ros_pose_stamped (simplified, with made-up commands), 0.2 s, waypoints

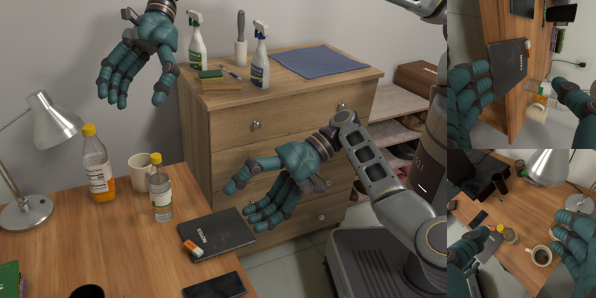R 1008 -22 339, 26 70 -67, 85 -49 -19, 129, tips 0 -80 232, 37 77 234, 0 77 234, -37 77 234. L 720 125 82, 82 33 -48, 45 17 88, 123, tips 0 77 232, 37 -75 234, 0 -74 235, -37 -74 234. Camera 793 871 767, -2 -83 -56, -100 3 -1
right_pose: {position: {x: 1.0085, y: -0.0220, z: 0.3387}, orientation: {x: -0.808, y: -0.425, z: -0.302, w: 0.274}}
right_gripper: {position: 0.1293}
right_thumb: {thumb_x: 0.0000, thumb_y: -0.0802, thumb_z: 0.2319}
right_index: {index_x: 0.0368, index_y: 0.0774, index_z: 0.2343}
right_middle: {middle_x: 0.0000, middle_y: 0.0774, middle_z: 0.2343}
right_ring: {ring_x: -0.0368, ring_y: 0.0774, ring_z: 0.2343}
left_pose: {position: {x: 0.7204, y: 0.1246, z: 0.0818}, orientation: {x: 0.484, y: 0.711, z: 0.423, w: 0.286}}
left_gripper: {position: 0.1232}
left_thumb: {thumb_x: 0.0000, thumb_y: 0.0772, thumb_z: 0.2322}
left_index: {index_x: 0.0368, index_y: -0.0746, index_z: 0.2343}
left_middle: {middle_x: 0.0000, middle_y: -0.0743, middle_z: 0.2348}
left_ring: {ring_x: -0.0368, ring_y: -0.0741, ring_z: 0.2345}

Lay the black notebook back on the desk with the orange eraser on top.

right_gripper: {position: 0.1296}
right_thumb: {thumb_x: 0.0000, thumb_y: -0.0801, thumb_z: 0.2316}
right_index: {index_x: 0.0369, index_y: 0.0778, index_z: 0.2343}
right_middle: {middle_x: 0.0000, middle_y: 0.0778, middle_z: 0.2343}
right_ring: {ring_x: -0.0369, ring_y: 0.0778, ring_z: 0.2343}
left_pose: {position: {x: 0.7308, y: 0.1297, z: 0.0819}, orientation: {x: 0.483, y: 0.710, z: 0.424, w: 0.288}}
left_gripper: {position: 0.1241}
left_thumb: {thumb_x: 0.0000, thumb_y: 0.0779, thumb_z: 0.2321}
left_index: {index_x: 0.0369, index_y: -0.0748, index_z: 0.2342}
left_middle: {middle_x: 0.0000, middle_y: -0.0750, middle_z: 0.2347}
left_ring: {ring_x: -0.0369, ring_y: -0.0738, ring_z: 0.2344}
